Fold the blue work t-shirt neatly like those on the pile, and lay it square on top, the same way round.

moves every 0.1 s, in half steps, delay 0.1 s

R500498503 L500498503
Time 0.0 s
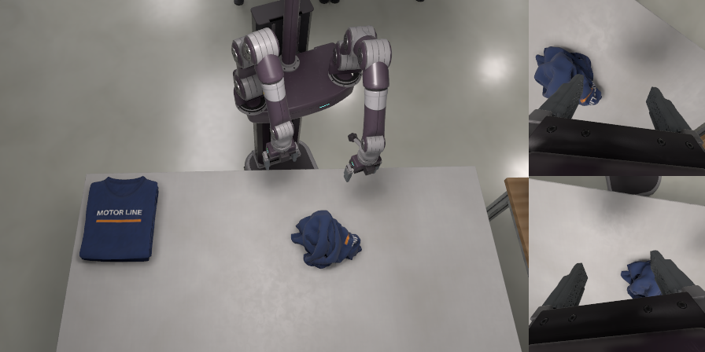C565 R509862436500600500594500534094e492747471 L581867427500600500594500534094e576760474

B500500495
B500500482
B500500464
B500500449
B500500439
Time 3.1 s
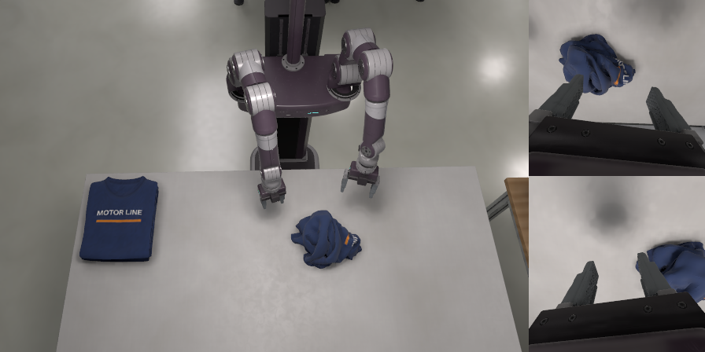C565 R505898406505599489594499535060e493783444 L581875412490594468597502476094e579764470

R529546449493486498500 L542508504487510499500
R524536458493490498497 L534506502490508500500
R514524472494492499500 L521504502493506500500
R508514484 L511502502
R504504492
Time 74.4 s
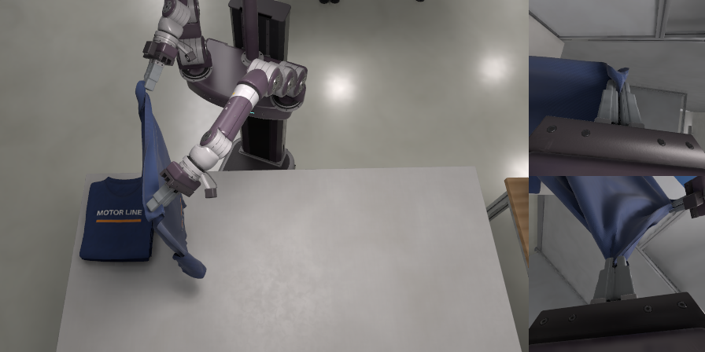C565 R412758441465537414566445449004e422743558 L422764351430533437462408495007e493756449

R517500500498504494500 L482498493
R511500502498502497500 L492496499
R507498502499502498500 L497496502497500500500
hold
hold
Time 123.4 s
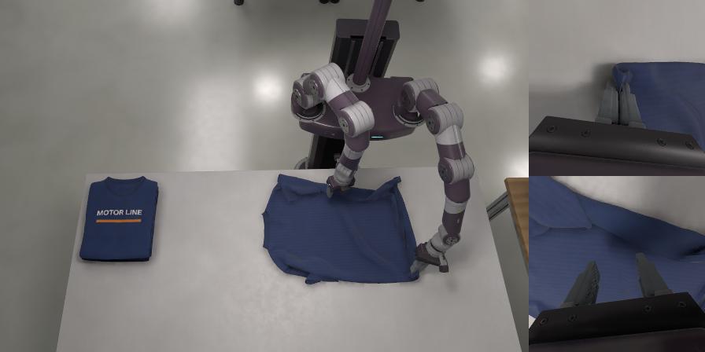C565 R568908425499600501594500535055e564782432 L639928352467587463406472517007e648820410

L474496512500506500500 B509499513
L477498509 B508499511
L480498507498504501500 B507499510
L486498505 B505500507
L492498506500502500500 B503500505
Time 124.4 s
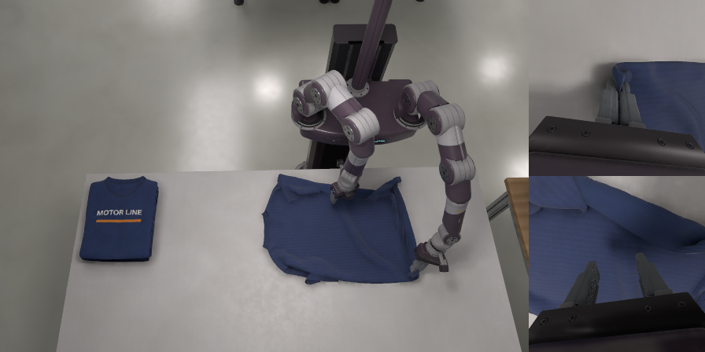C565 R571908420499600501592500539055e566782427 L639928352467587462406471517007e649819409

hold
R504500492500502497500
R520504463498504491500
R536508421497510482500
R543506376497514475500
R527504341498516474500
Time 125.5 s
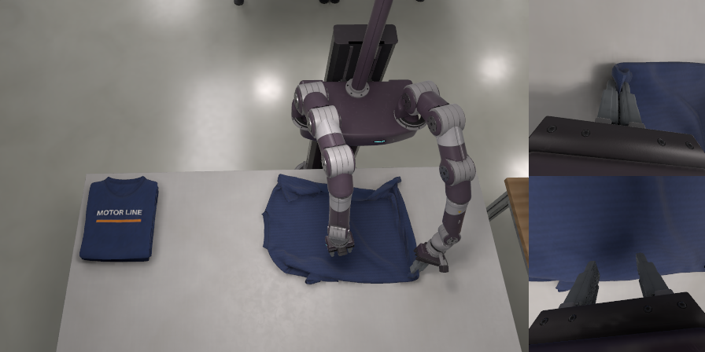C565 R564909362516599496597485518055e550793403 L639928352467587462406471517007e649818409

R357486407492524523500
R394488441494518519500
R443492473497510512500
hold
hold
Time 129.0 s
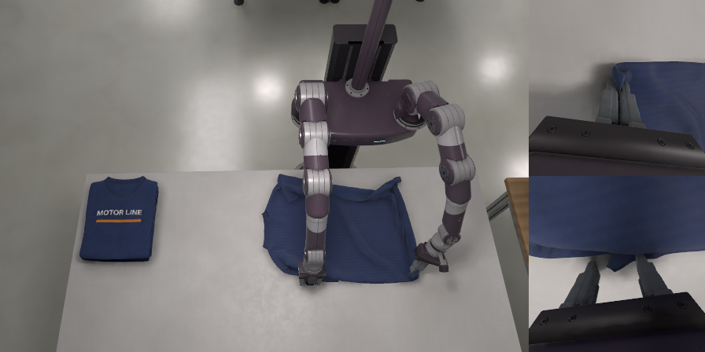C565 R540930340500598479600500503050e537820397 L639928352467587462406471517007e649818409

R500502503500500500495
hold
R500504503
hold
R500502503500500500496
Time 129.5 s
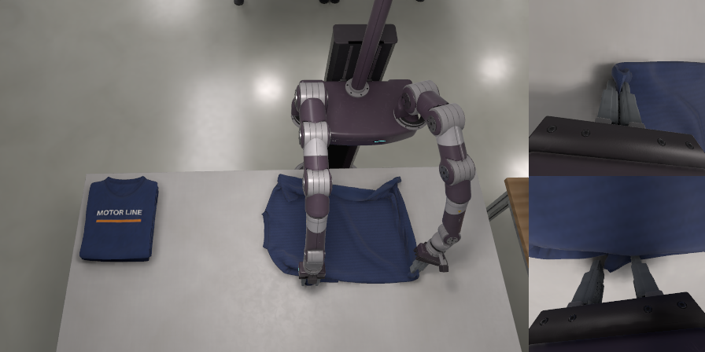C565 R540930340501598479600500503041e537820397 L639928352467587462406471517007e649818409

hold
hold
hold
R497504502500500500496
hold
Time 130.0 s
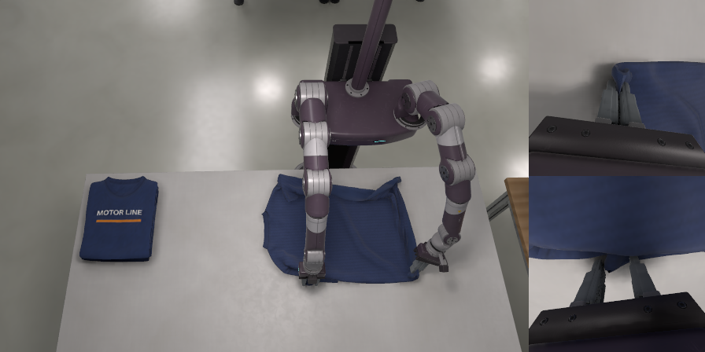C565 R540930340501598479600499503034e537821397 L639928352467587462406471517007e649819409

hold
hold
R500502503500500503496
hold
R497504502500500500497
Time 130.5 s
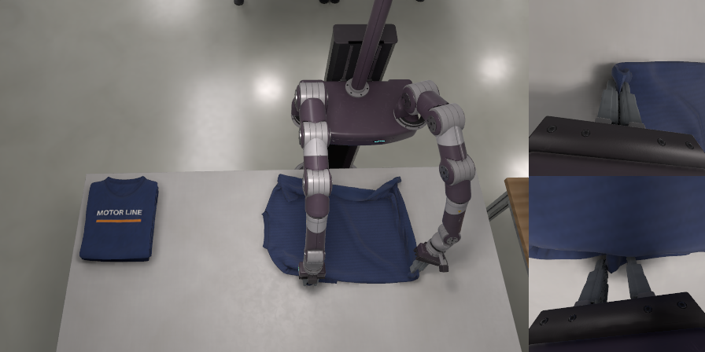C565 R540930340501598479600500503030e537820397 L639928352467587462406471517007e649819409

R497504502500500500490
hold
R498502504500500500509
hold
R498504504500500500504
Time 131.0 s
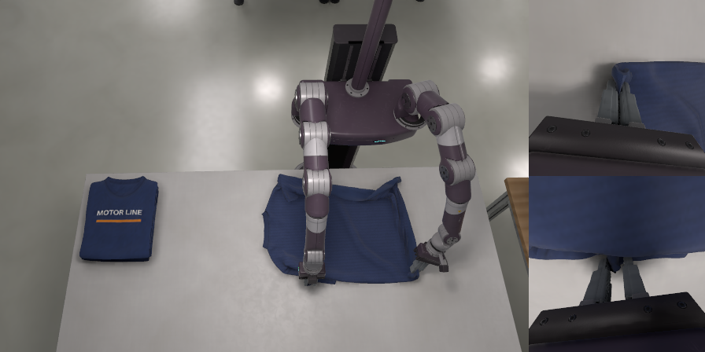C565 R540930340501598479600499503029e537820397 L639928352467587462406471517007e649819409

hold
R500502503500500503497
R498502504500500503490
R497504502500500500497
R497504502500500500505
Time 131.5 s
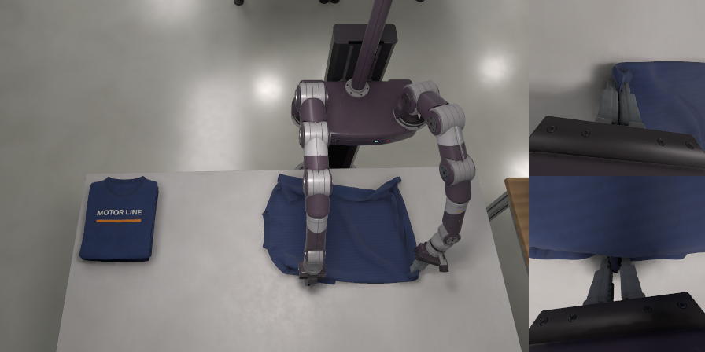C565 R540930340501598478600500503016e537820397 L639928352467587462406471517007e649819409

hold
hold
hold
R500504503500500500496
hold
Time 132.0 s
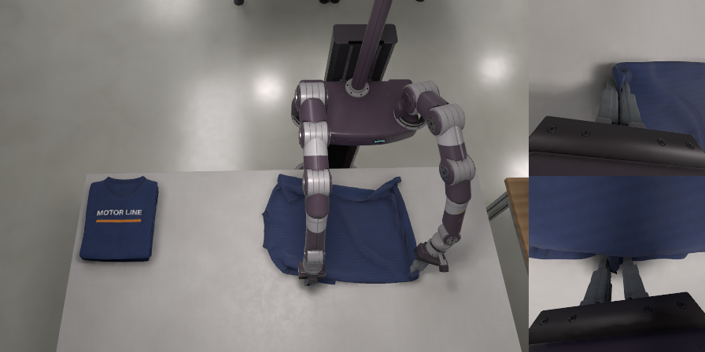C565 R540930340501598478600500503017e537821397 L639928352467587462406471517007e649819409

hold
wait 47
R498502504500500500496
hold
hold
R498504504501500502497
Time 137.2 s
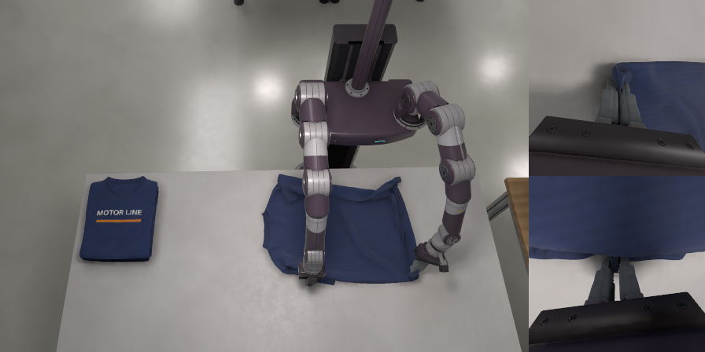C565 R540930340501598478600499503013e537820397 L639928352467587462406471517007e649819409

hold
hold
hold
R498502504500500500497
R498502504500500500507
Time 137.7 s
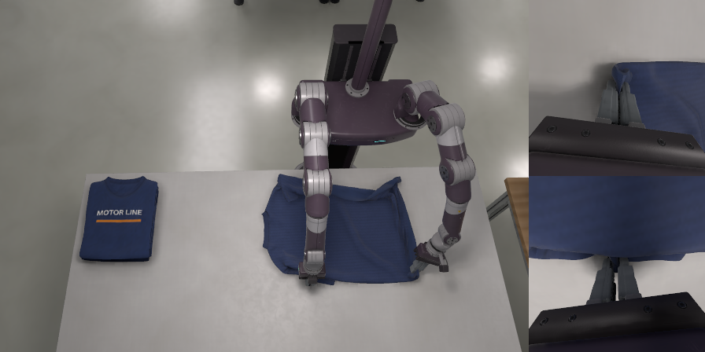C565 R540930340501598479600500503006e537821397 L639928352467587462406471517007e649818409

R497504502500500500497
R500504503500500500497
hold
R498502504500500500503
hold
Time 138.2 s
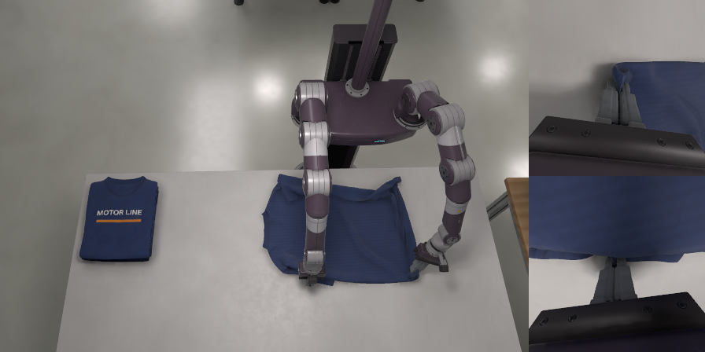C565 R540930340501598479600500503005e537821397 L639928352467587462406471517007e649818409

R500504503500500500495
hold
hold
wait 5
R497500502498500501500
R498494501 L498496501
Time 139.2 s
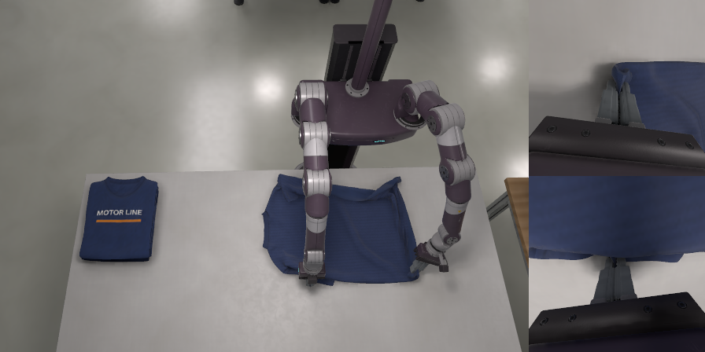C565 R540930340501598478600499503004e537820397 L639928352467587462406471517007e649819409

R500486497496500501500 L500492500
R500478493493500500500 L499490498
R502468489488500501500 L499488498
R504462485486500501500 L499486496
R504460482487500499500 L499486496
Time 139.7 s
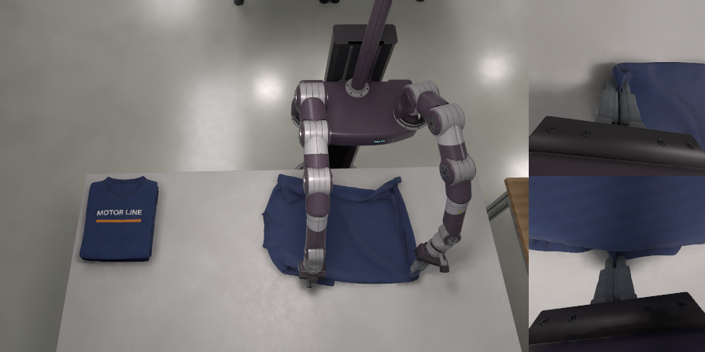C565 R540925338500596472600500503004e537814397 L639926352467587462406472517007e648817409

R505462479488500501500 L499486496
R505464476488500501500 L501486494
R507466475487500499500 L502486493
R507468475489500498500 L502486493
R507468472489500498500 L500486493
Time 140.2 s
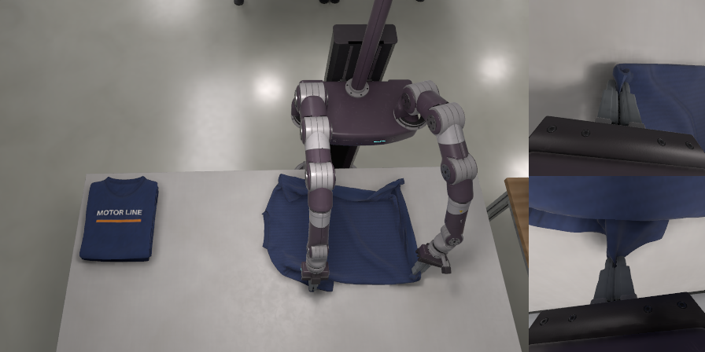C565 R541917332500593462600501503004e538809398 L639923350467587462406471517007e649815408

R507468470487500499500 L501486492
R509468468487500499500 L501486492
R511470467487500499500 L501486492
R511472464488500501500 L503486490
R509478468490500500500 L504488492
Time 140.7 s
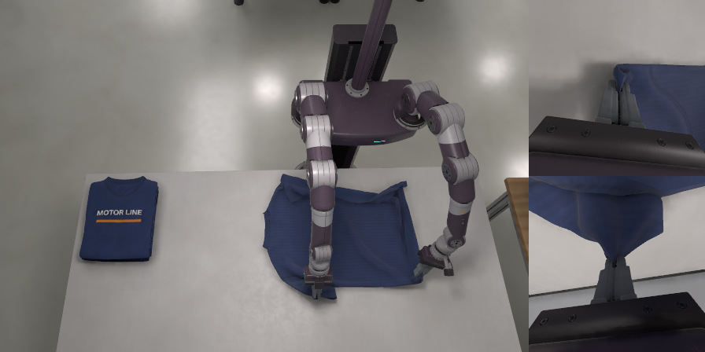C565 R544908323501588452600500503004e540807398 L640919347467587462406471517007e649813407

R508484477492500499500 L502490493
R505488484493500500500 L500492497
R503492490 L499494498
R500494497
hold
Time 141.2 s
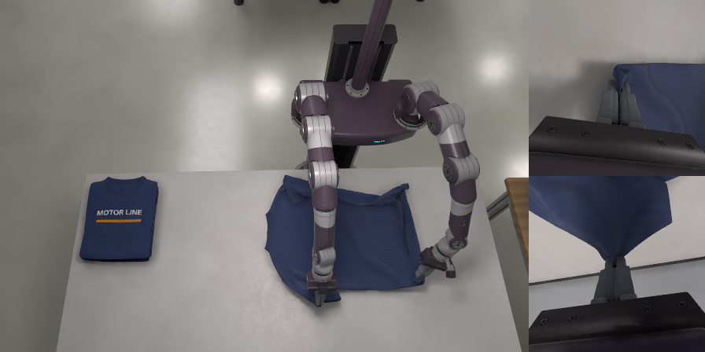C565 R546905317501585447600501503004e540808398 L640918345467587462406471517007e649812407

R500498503
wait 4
L501498502
hold
hold
L500496503
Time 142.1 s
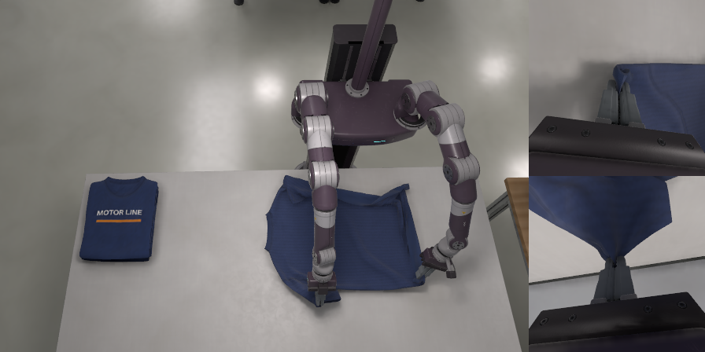C565 R546905317501585447600501503004e540808398 L640918345467587462406471517007e649812407

hold
R499496506
R500494507 L499498506499504498500
R499490513503500500500 L499496508499508496500
R499486518506500501500 L500492510498514494500
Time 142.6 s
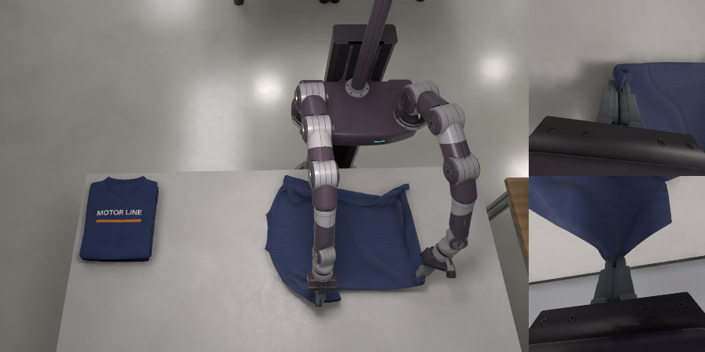C565 R546904318501585447600501503004e540807398 L641918345467587463406472519007e649812407

R497480527507500500500 L501490514497520492500
R498476534509500498500 L501490519497526492500
R497474540512500499500 L500490520496530491500
R498476541513500501500 L500490520496530488500
R498478541513500501500 L501492522496530488500
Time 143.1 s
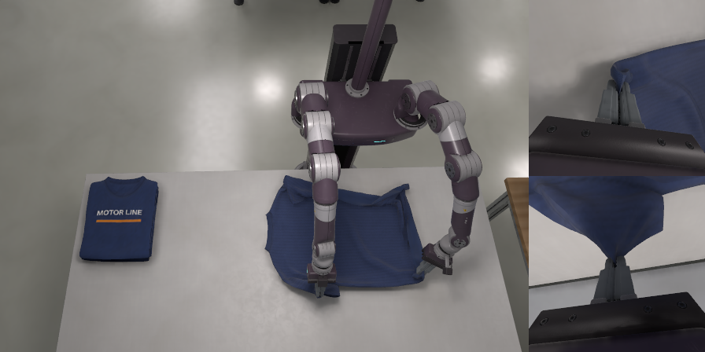C565 R545899327501589455600500503004e540797400 L641915349466588468411481542007e649809408

R498482544513500501500 L501492519496530491500
R498486544511500502500 L503494520496530491500
R498488544510500500500 L503494520496530488500
R499490546512500499500 L500494520496530488500
R497492547513500501500 L500496520496530491500
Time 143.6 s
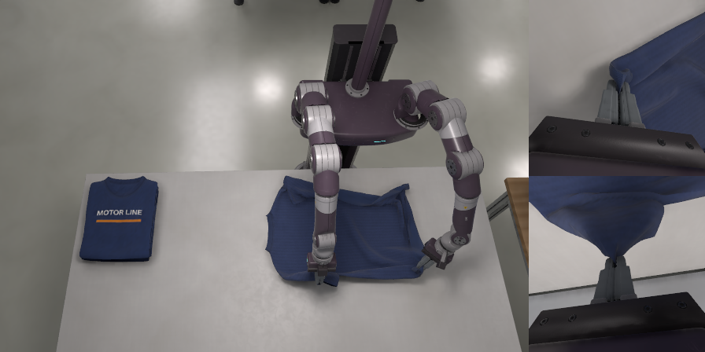C565 R545895336501593463600500503004e540790403 L642914353467590473423491563007e650806409

R497496547513500501500 L500498520496530491500
R497500547510500500500 L503498520496532491500
R497502550510500500500 L501500522496532491500
R497504550508500501500 L503502520496530491500
R498506551507500500500 L501502519496530491500
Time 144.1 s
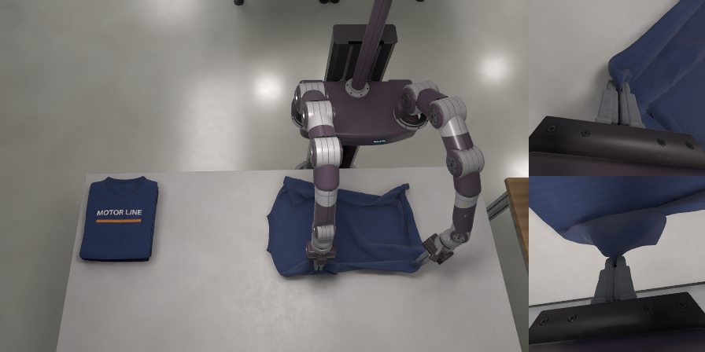C565 R544896350501596472600500503004e540784406 L642915359468592479446500584007e650805410

R499510553507500500500 L500502520497530492500
R498512554510500500500 L500504520498532491500
R496514555510500500500 L503506520498532491500
R496514555508500501500 L503506520496532491500
R498514554507500500500 L501506522496530491500
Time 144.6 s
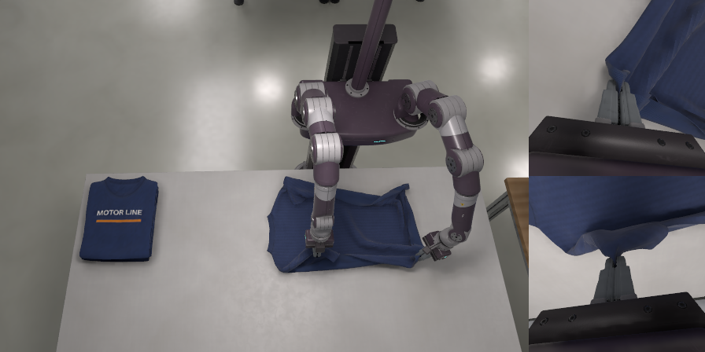C565 R544899362501598479600500503004e540782407 L643916363469594485469505595007e649805410

R499516556507500500500 L500506520497530492500
R497518557508500501500 L501506519497530492500
R498518554508500501500 L501506519497532492500
R498520554507500500500 L501506519497532492500
R498522554507500500500 L500508520495532494500
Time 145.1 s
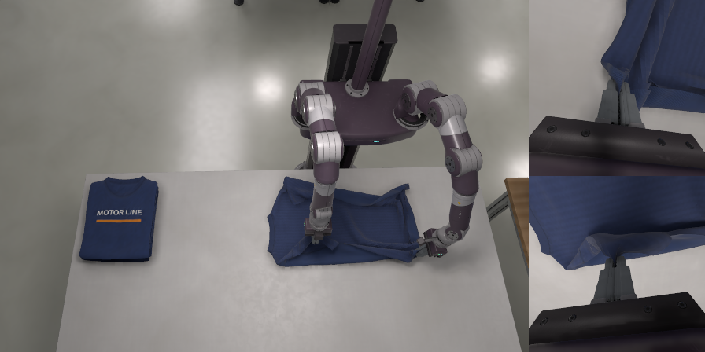C565 R543904376500599485600500503004e540782408 L643918368473596490498510599007e649805411

R498526554507500500500 L500508520495532494500
R498528554507500500500 L501508519495530494500
R497532557508500501500 L501510519495530494500
R497536557508500501500 L500512520495532494500
R498538554506500501500 L499510518496532495500
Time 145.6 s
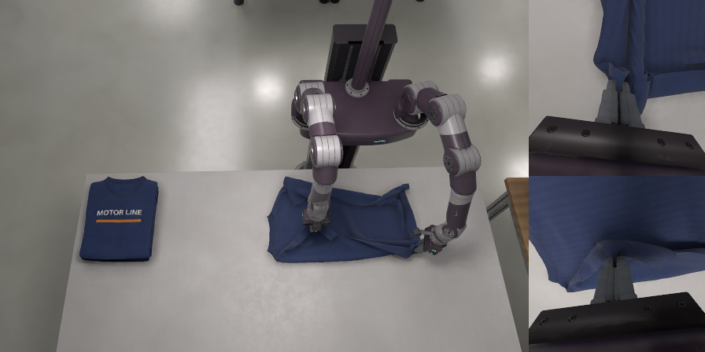C565 R543913391501600493600499503004e541787407 L643922373476597493530514594007e648806412

R498540554506500501500 L499512518496532495500
R496542555507500500500 L500512517495532494500
R498540551507500500500 L500512517495528494500
R498532541506500501500 L501510514496524495500
R498524531 L500506510498518497500
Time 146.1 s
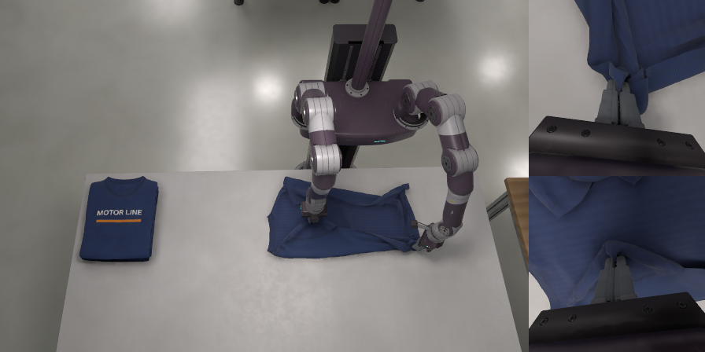C565 R542924404501600499600500503004e541797405 L644925377479598496554515583007e647808412

R498514521503500500500 L500502507499510498500
R498508514 L499502506499506498500
Re490506584
Re491504586
Re491502586
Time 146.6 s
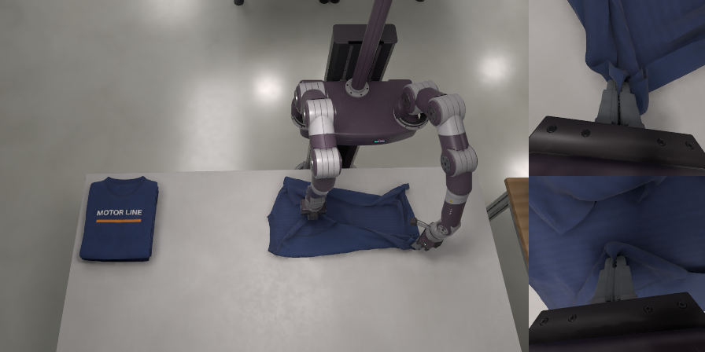C565 R542926407500600500600500503004e541800405 L644926377480598496559515579007e647809412

Re491502586
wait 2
R500494497 L501496502
R500488493 L502492499
R499480486497500500500 L503488498
R499472478 L504484495
R498464467496500501500 L506478491
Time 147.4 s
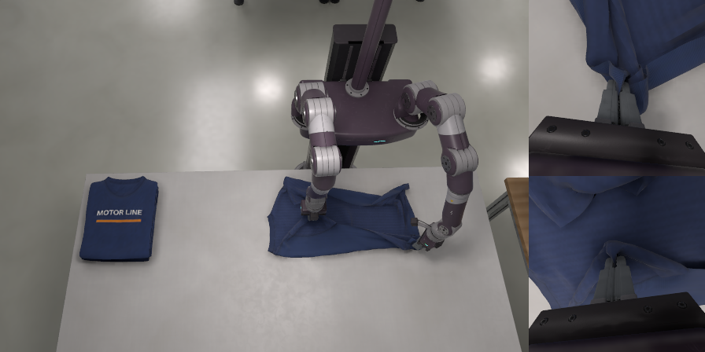C565 R542923404501600499600499503004e541796405 L644924377480598496559515579007e647807412

R499458458496500501500 L506472488
R500456456496500501500 L507472485
R497456452496500501500 L508474484
R499458451494502499500 L510476483
R499462451494500499500 L509476481500500500500
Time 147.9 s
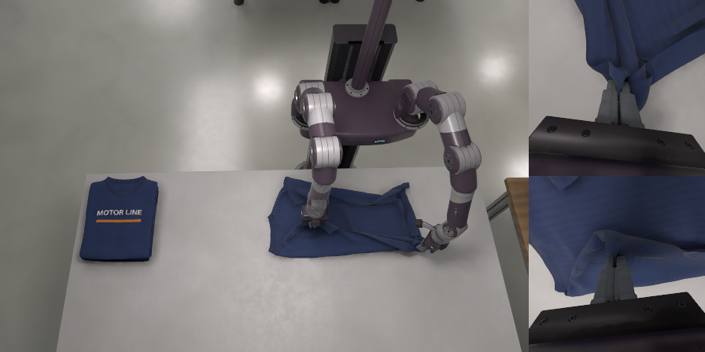C565 R542911391501600494600500503004e540786408 L646918372480598496559515579007e648803412

R499466451496500501500 L509478481
R498468450496500501500 L509480478
R498470447493500500500 L507482480
R498472447493500500500 L508482477
R498474444493500500500 L509482476
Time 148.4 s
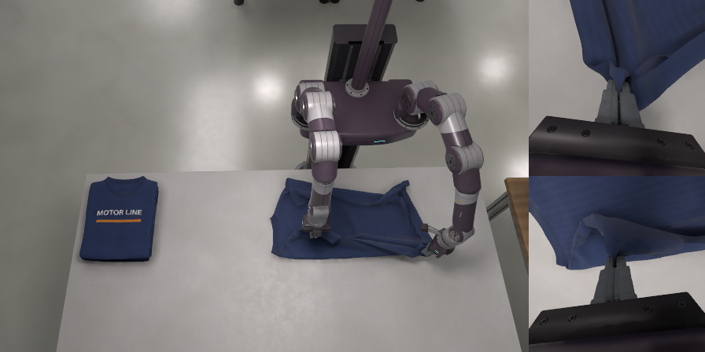C565 R542904379500600490600500503004e539782409 L648913367480598496559515580007e648803411

R498476444492500499500 L508482474
R498476444490500500500 L509484471
R497476442490500500500 L510484470
R499478441491500502500 L510484470
R499480438493500500500 L509484468
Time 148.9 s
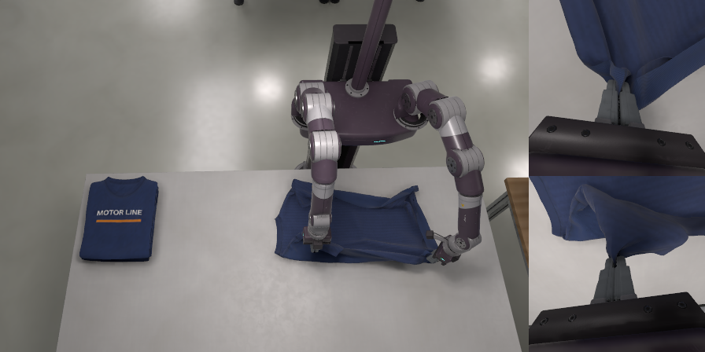C565 R542897362500598482600500503004e539781408 L651909358480598496559515580007e649804409

R499482438492500499500 L509488466
R498484440492500499500 L509488466
R498488447493500500500 L507490470
R499490458493500500500e500514493 L507492475e505510484
R499492471e501514494 L504494485e507500482
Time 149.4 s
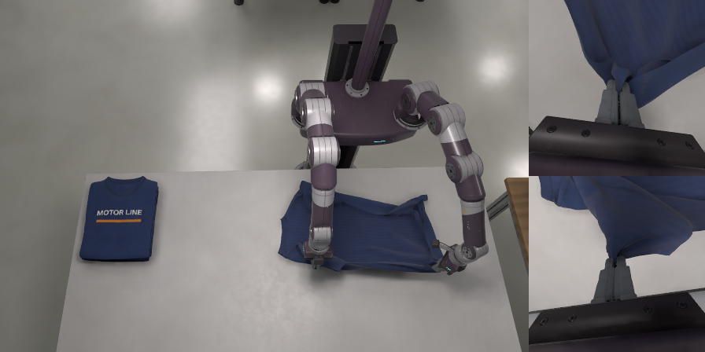C565 R542894348501597477600500503004e538785406 L653907350480598496559515580007e650808406

R498496484e500510497 L502496493
Re499506498
L500496500
hold
hold
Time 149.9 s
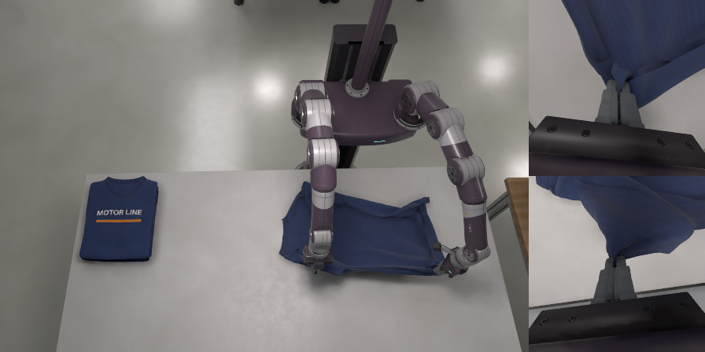C565 R542894344501597476600500503004e538786405 L654906348480598496559515580007e650808404

hold
L500498503
hold
R498496501
R502498496498500501500 L499498498498498501500
R503500488496500501500 L499502496496496501500
R507502475493500500500 L500506490496494501500
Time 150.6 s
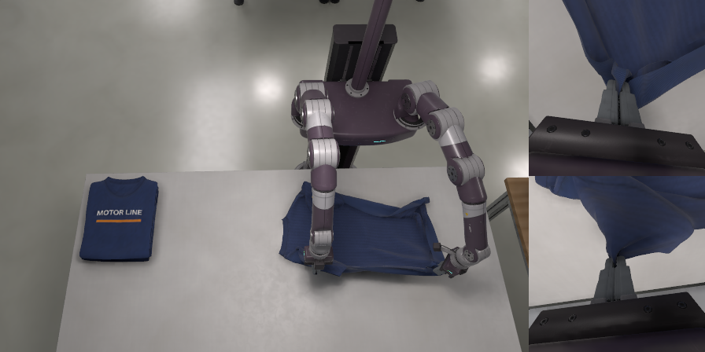C565 R542894343501597475600500503004e538787405 L654907347479598495557517580007e651809404

R511504464490500500500 L499508486494490502500
R516508454486500501500 L499510481492488506500
R518512447482500499500 L498514477489486506500
R518516447482500499500 L499516476489484506500
R516520448482500499500 L498516477489484506500
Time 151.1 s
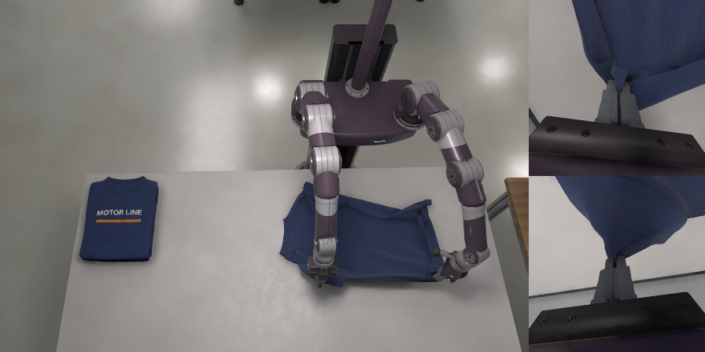C565 R547897330501593463600500503004e541795402 L653910342476596486547524585007e651814404

R516520451480500500500 L499516478489484506500
R514522455480500500500 L496516481489484506500
R513524461483500500500 L497518482489482506500
R513528463484500499500 L497518482489482506500
R513534463487500499500 L498518484489482506500
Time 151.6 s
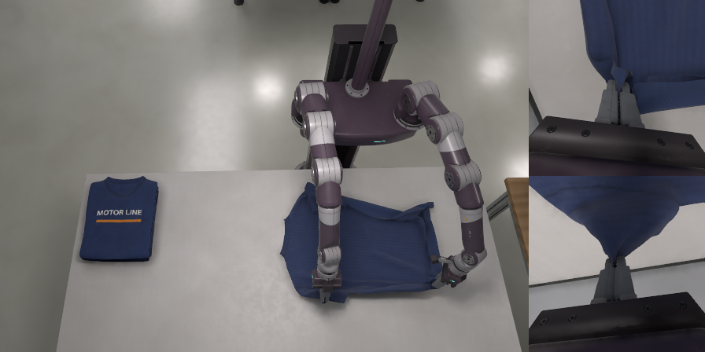C565 R551904318501587450600500503004e543808399 L653916336474593474532534588007e652819404

R512538466487500499500 L498520484489482506500
R511542467486500501500 L499520486491482504500
R509546468484500499500 L498520487492482506500
R507550472486500498500 L496520488490480507500
R508550477487500499500 L497520490489482506500
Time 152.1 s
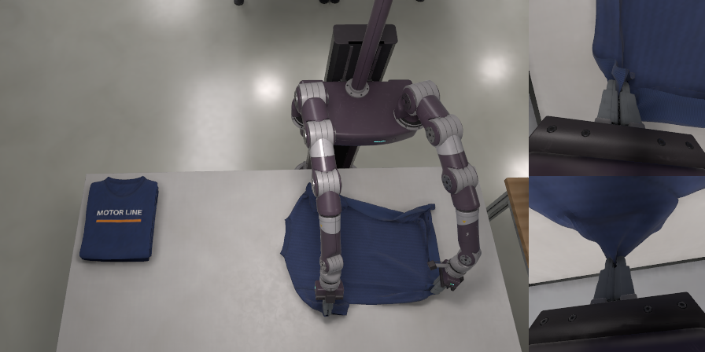C565 R553914310501581442600500502004e544823399 L653921332475590464517541590007e652824404

R507544482488500501500 L497518492492486503500
R503536488490500500500 L498512494495488504500
R502524493 L499506496495492504500
R500514500494500499500 L498504501496496501500
L498498501497498500500
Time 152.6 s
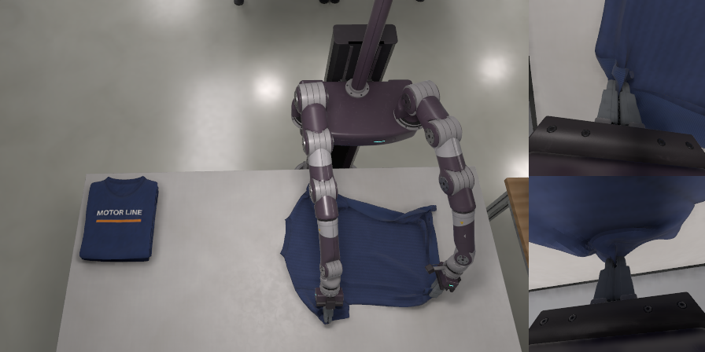C565 R555924305502577436600500502004e545846403 L653925330476587456506547588007e651830406

hold
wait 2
L500498503
R499496506500500500510 L500498503500500500510
R499496506500500500509 L500498503500500500506
hold
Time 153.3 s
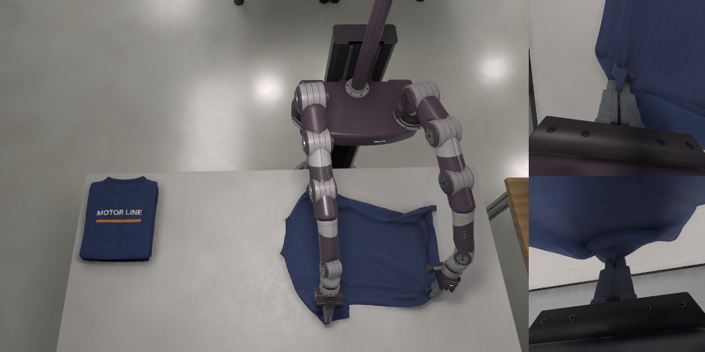C565 R555924305502576435600500502014e545846403 L653925329476587456505547588017e651830406

hold
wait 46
R498496504500500500512 L498496504500500500513
hold
hold
hold
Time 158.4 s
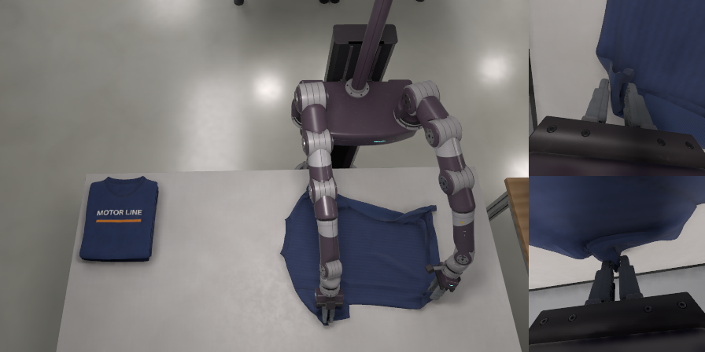C565 R555924305502576435600500503013e544847403 L653925329476587456505547588026e651830406

hold
hold
hold
hold
R499496506500500500513 L498498501500500500512
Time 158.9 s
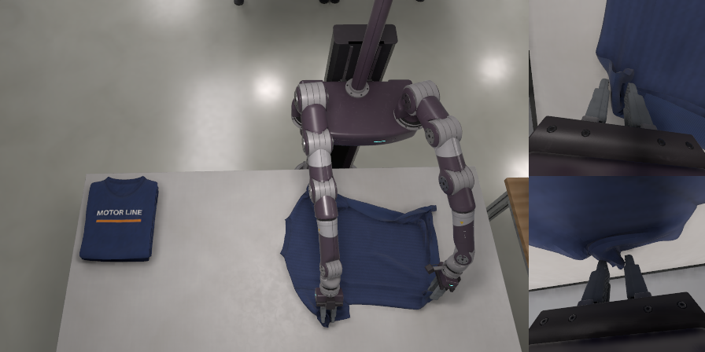C565 R555924305502576435600500503025e544847403 L653925330476587456505546588026e651830406

hold
hold
L498496504
hold
hold
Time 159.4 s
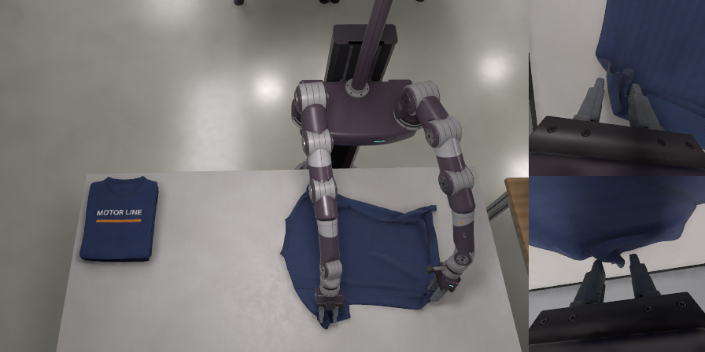C565 R555924305501576436600500503038e545847403 L653925329476587456505546588038e651830406

L500494503
R499490506 L501488504
R499478506502500499503 L502478509500500500503
R500462507503500500500 L502464513
R498448511506500501500 L503448518
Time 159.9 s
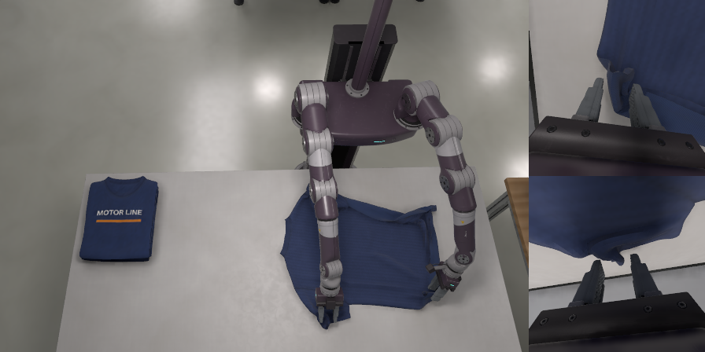C565 R555923305502577436600500503041e545843402 L653924330476587456505546588041e652827406

R499436516508498501500 L502438523
R498430521513500501500 L500434527504500499500
R497430527517500500500 L499436528507500500500
R497434532522500499503 L500440530509498498503
R497438540523500501500 L498444531510498497500
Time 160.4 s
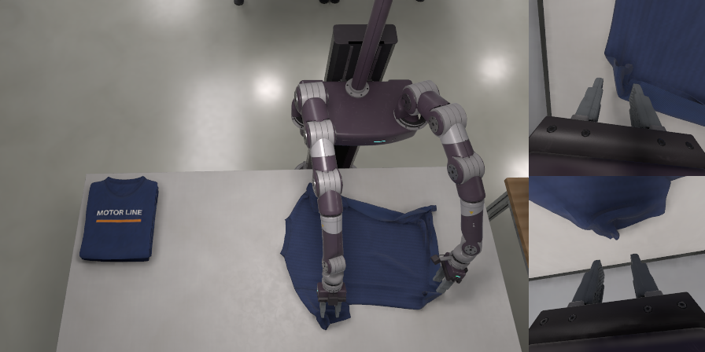C565 R555907309502582443600500503041e545821398 L654909335477587457505545589041e652810408

R496440545524500502500 L497446532510500497500
R496440552526500501500 L497448532510500497500
R497442560524500499500 L497448532510500497500
R496444565524500499500 L495450531510500497500
R493446572526500501500 L495454534510500497503
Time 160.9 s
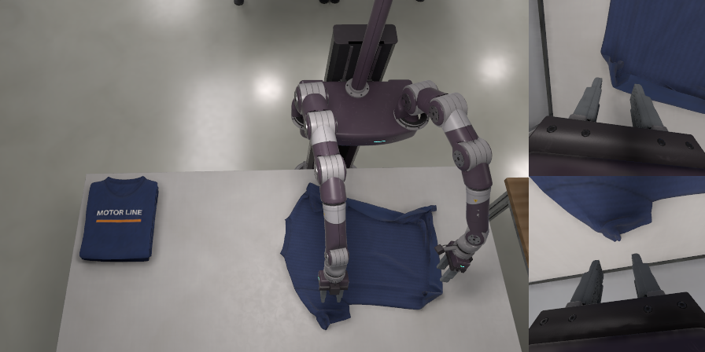C565 R554892321501592460600500503044e545800400 L654895343479591464505537593044e651793411

R494448579526500501500 L493458535510500497500
R494450586523500501503 L492462536510500497500
R494454594524500499500 L492466536510500497500
R492456598526500501500 L492470536510498497500
R493460605526500501500 L489474536510498497500
